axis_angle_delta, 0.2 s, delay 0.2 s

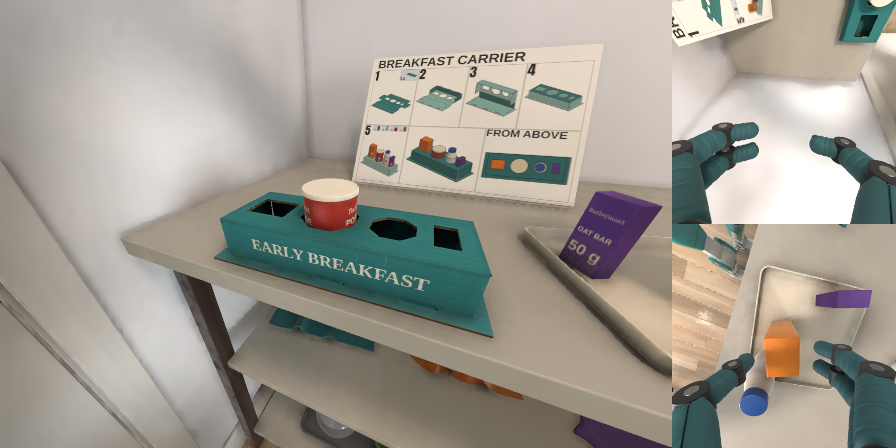R 419 -254 120, 2 2 -100, 91 41 3, 65, tips 0 -41 146, 12 40 147, -12 40 147. L 567 192 435, 21 53 -82, -98 12 -18, 49, tips 0 34 131, 12 -32 132, -12 -33 132. Base. Head 20 28. Camera 188 31 169, 83 30 -47, 34 -94 0

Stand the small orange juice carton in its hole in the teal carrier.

right position: 0.0 0.0 -1.0; gripper: 6.6; thumb: 0.0 -0.1 0.0; index: 0.0 0.0 0.0; middle: 0.0 0.1 0.0
left position: 0.0 0.0 0.0; gripper: 5.0; thumb: 0.0 0.0 0.1; index: 0.0 0.0 0.0; middle: 0.0 -0.1 0.0
base: 0.0 0.0 0.0
head: 0.2 0.0
